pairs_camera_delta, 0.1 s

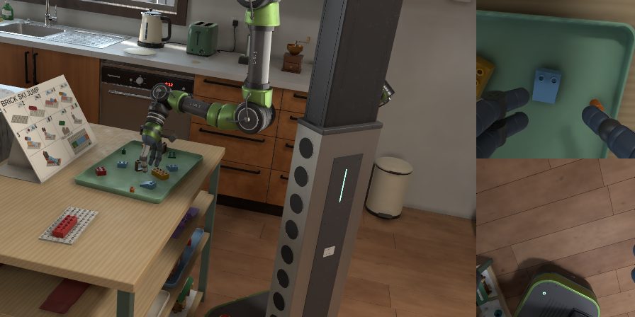R 523 -100 2305, -9 90 44, 92 25 -32, 126, tips 0 -75 146, 12 74 147, -12 74 147. L -300 22 1768, -14 92 37, -29 32 -90, 45, tips 0 32 145, 12 -31 147, -12 -31 146. Base. Camera 814, 12 -92 -38

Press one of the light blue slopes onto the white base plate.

R: position x=+0 y=+0 z=+0 rotation rx=+0.1 ry=+0.0 rz=+0.0 | L: position x=+6 y=+4 z=+13 rotation rx=-0.7 ry=+5.7 rz=+1.0 grip=+1 thumb thumb_x=+0 thumb_y=+1 thumb_z=+0 index index_x=+0 index_y=-1 index_z=+0 middle middle_x=+0 middle_y=+0 middle_z=+0 | base forward=+0 left=+0 turn_left=+0.0
